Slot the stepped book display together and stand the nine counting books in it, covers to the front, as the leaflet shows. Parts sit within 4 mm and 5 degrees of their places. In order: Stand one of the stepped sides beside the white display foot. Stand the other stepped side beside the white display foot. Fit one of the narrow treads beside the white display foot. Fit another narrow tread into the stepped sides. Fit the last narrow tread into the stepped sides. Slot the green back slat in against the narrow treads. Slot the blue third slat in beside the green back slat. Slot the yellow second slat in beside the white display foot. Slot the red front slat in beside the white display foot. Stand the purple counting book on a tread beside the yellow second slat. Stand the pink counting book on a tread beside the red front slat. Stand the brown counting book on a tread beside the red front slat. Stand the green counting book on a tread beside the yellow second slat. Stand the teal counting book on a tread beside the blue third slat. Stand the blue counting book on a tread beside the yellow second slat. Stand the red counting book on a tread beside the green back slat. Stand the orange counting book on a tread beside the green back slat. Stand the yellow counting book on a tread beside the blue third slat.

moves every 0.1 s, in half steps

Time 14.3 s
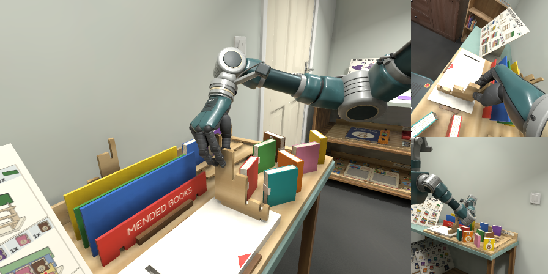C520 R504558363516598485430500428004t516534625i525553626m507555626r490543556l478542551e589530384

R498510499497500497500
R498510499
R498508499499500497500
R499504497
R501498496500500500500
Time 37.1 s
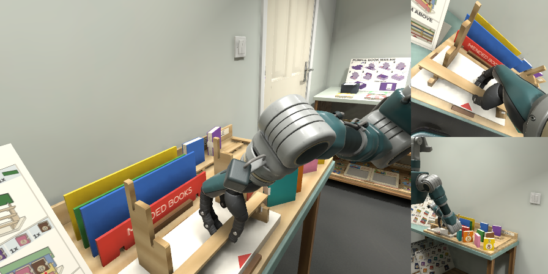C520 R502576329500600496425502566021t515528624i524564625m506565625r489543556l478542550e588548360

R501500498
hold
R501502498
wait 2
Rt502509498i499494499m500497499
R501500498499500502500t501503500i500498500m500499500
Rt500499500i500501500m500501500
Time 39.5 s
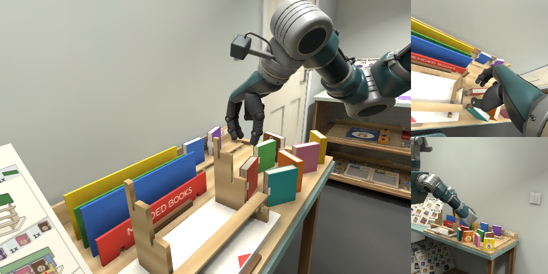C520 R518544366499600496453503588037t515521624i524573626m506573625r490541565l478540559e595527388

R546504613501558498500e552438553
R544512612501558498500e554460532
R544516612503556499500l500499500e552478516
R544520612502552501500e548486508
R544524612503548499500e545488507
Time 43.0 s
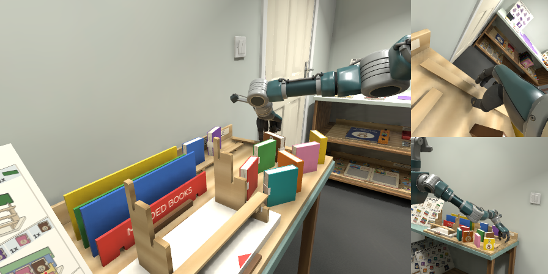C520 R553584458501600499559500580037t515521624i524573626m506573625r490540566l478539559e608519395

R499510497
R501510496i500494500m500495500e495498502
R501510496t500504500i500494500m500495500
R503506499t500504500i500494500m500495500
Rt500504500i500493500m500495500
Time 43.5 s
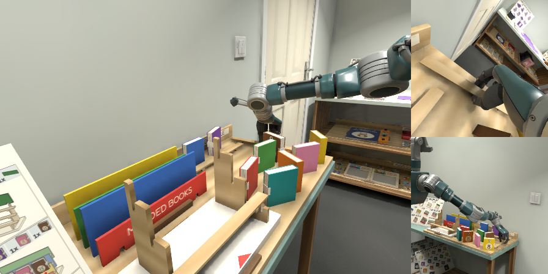C520 R553587458501600499559500581023t515526624i524564626m506565625r490540566l478539559e608519395

Rt500499500i500499499m500495500
Rt500504499i499496499m500499499
Rt500509498i499495498m500498498r500501498l501501499
Rt501514497i499493499m500497498r500500497l501501497
Ri499493498m500496498
R500486496t501513497m500495499r500500497
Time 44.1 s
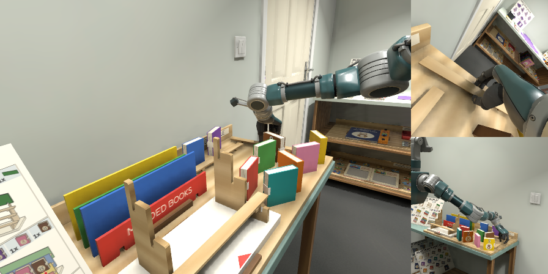C520 R553587458501600499559500581021t515527625i524563626m506564625r490540563l479540557e608519395

R498464495r500500497l501500498
R493434484l501501498
R481406467501496498500i499493498r500500497l500500498
R466398446501490498500t502513497l500500498
R448408426501486498500r500501497l500500498
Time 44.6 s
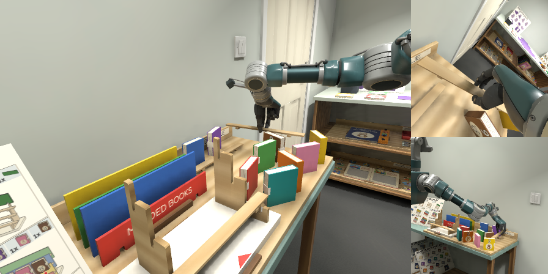C520 R548567450501600500556499583021t515527625i524563626m506563626r490540559l479540554e611515397

R439422409501484498500e483490506
R435434399501480498500m499495498r500501498l500501498e473494504
R437444393501476498500e470502499
R439450388500470500500e467504498
R443452383498466499500m500495498r500501499l500501499e470488505
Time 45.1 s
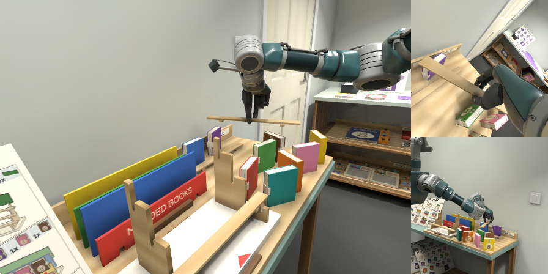C520 R531551424501600502536498593021t515527625i524563626m506563625r490541557l478541552e605515398

R449456379498460499500e472462517
R455462375498456499500e472454521
R462468373498450499500r500501499e471464514
R465472370496446499500e468466511
R467474366496442500500e463452513
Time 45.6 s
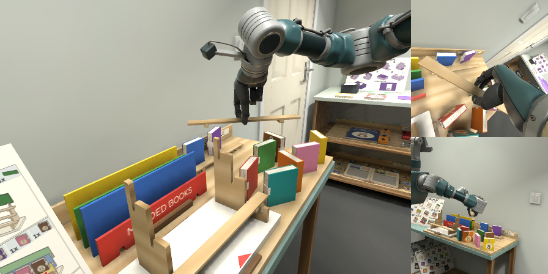C520 R520542392501600502494499600021t515527625i524563626m506563625r490542556l478542551e596506401

R467480366496440500500e454440514
R467488366498440499500e444462501
R462494369498444499500e434492487
R455502368498446499500e426508475
R449512374501450498500e417512465
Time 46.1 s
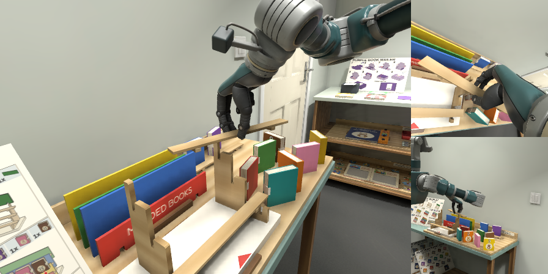C520 R510541358501600501445500584021t515527625i524563626m506563625r490542556l478542551e580499400

R442524380503454497500e414516457
R442538395503462497500e422520452
R450550415503470499500e442524456
R464560438501480498500e465526464
R480562464501488498500
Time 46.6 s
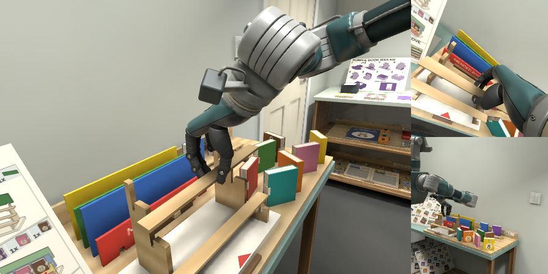C520 R497553336503600504424500565021t515527625i524563626m506563625r490542556l478542551e561505388

R491552484500494500500
R498534495
R501516498
R501506498
hold
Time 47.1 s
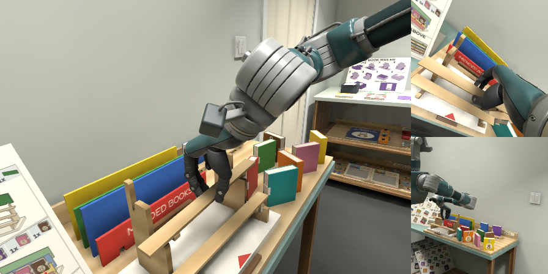C520 R497559335503600504423500564021t515527625i524563626m506563625r490542556l478542551e561508386

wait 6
R501502498
Rt503513497r499501500
hold
R500498496
hold
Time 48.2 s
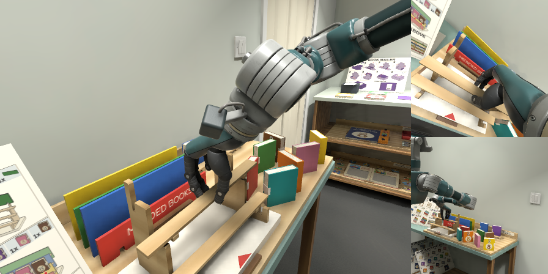C520 R497560335503600504423500564021t516527625i524563626m506563625r490543556l478542551e561509386

R498502499
R497506503497502501500
R496508505
R497508501
R499508497
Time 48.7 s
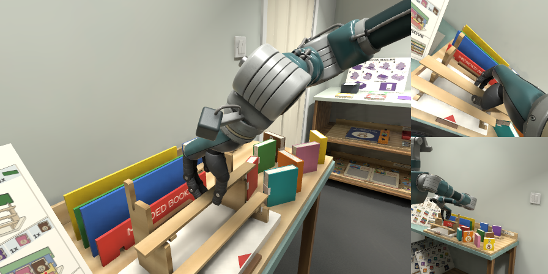C520 R496561336503600503424500565021t516527625i524563626m506563625r489543556l478542551e562509386

R498506495499502502500
R496504494
R498506495497500501500
R500508496497500503500
R503506499497500503500
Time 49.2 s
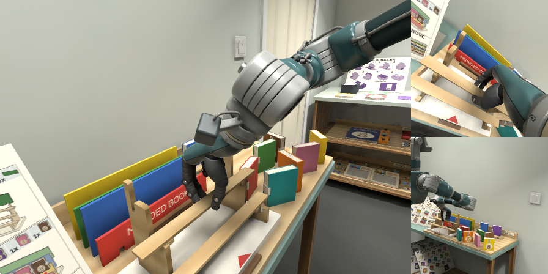C520 R495563335501600501424500565021t516527625i524563626m506563625r489543556l478542551e563511386

R503504499497500503500
R503504499t501513497
hold
R499500497
hold
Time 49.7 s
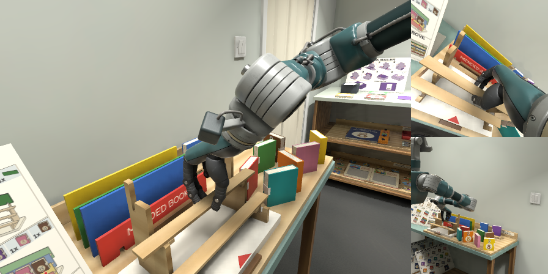C520 R496563335500600499424500565021t516527625i524563626m506563625r489543556l478542551e564511386

hold
R501500498
hold
hold
R501500496
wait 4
Rt500513497
hold
hold
R503500499499498502500
R504500500499494502500
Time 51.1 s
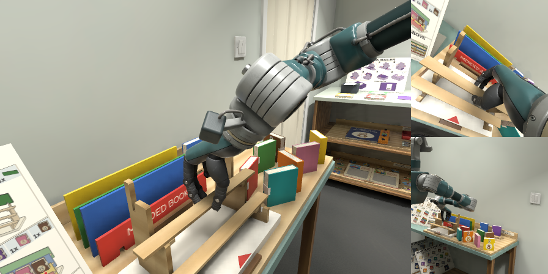C520 R496563335499600499424500564021t515527625i524563626m506563625r489543556l478542551e565511387

R504500501
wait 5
R501502496t500507498i499496499m500498499
Rt501500500i500499500m500499500
Rt500499500i500501500m500501500
R501500498t500498500i500502500m500502500
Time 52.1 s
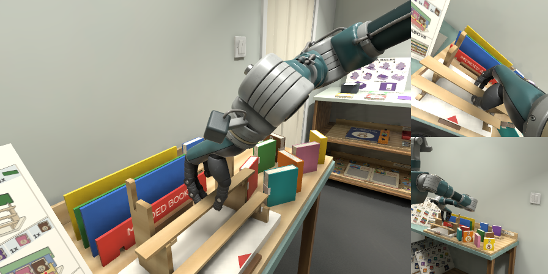C520 R496563335499600499423500563024t516525625i524564626m506564625r489543556l478542551e566511387

R501498498t500498500i500502500m500503500
R499496497t500497500i500503500m500503500
R500492496t500495500i500508500m500506500r500498503l500499503
R500488496t499498500i500506499r501497504
R501478498r500498507l501498506
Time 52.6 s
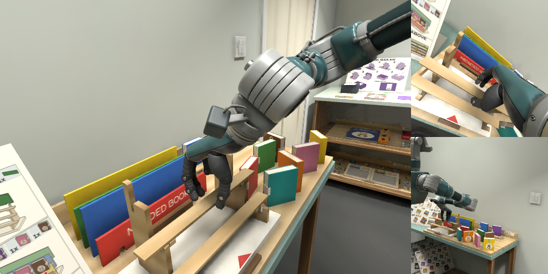C520 R496562335499600499422500563035t515521625i524571626m506570625r490541559l478541553e565511388

R501472498r500499505l501499503
R501478498t500501500l500500503
R501488496501498498500r500500502l500500502
R500500496r500500502
R500510496r500500502
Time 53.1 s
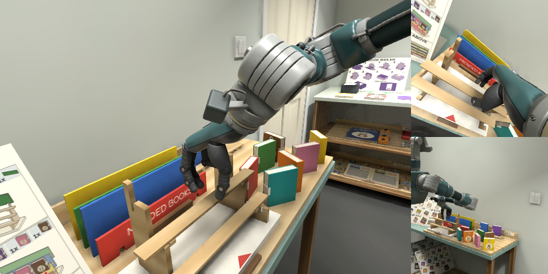C520 R496558335500600499422500563034t515522625i524572625m506571625r490540564l478540558e565509388

R500512496r500500502l501500501
R501508498
hold
Rl500499501
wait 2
Rt504502500i500504501m500501500
